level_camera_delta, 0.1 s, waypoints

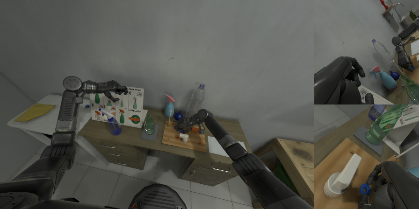R 175 675 410, -3 100 1, -97 -3 23, 11, tips 18 28 107, 18 64 108, 6 44 65, -9 41 59, -21 40 53. L -192 384 449, 50 85 18, -81 53 -24, 23, tips 16 -20 106, 17 -74 107, 6 -44 74, -10 -40 66, -21 -39 59. Base. Head 7 44. Camera 689, 0 70 71, 100 0 0

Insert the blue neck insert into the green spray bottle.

R500497500500500500489t500503499i501495498m500501499r499501499l500500500 L501500500500500500500t500500500i500501500m500500500r500500500l500499499 B500499500 E499499
